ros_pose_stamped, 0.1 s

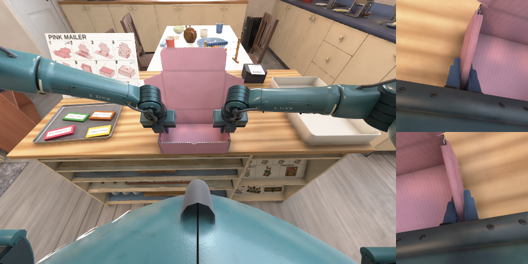R 509 -107 839, 34 0 -94, 1 -100 0, 9. L 507 133 840, 33 1 -94, 2 -100 -1, 9. Base. Head 0 48. Camera 107 0 1273, 67 0 -74, 0 -100 0
right_pose: {position: {x: 0.5088, y: -0.1074, z: 0.8393}, orientation: {x: 0.985, y: 0.007, z: 0.171, w: 0.000}}
right_gripper: {position: 0.0087}
left_pose: {position: {x: 0.5068, y: 0.1326, z: 0.8404}, orientation: {x: -0.985, y: -0.009, z: -0.170, w: 0.006}}
left_gripper: {position: 0.0086}
base: {forward: 0.0000, left: 0.0000, turn_left: 0.000}
head: {pan: -0.001, tilt: 0.839}

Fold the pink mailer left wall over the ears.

right_pose: {position: {x: 0.5094, y: -0.1075, z: 0.8390}, orientation: {x: 0.985, y: 0.006, z: 0.171, w: 0.005}}
right_gripper: {position: 0.0000}
left_pose: {position: {x: 0.5071, y: 0.1331, z: 0.8402}, orientation: {x: -0.986, y: -0.009, z: -0.169, w: 0.009}}
left_gripper: {position: 0.0000}
base: {forward: 0.0237, left: 0.0021, turn_left: 0.037}
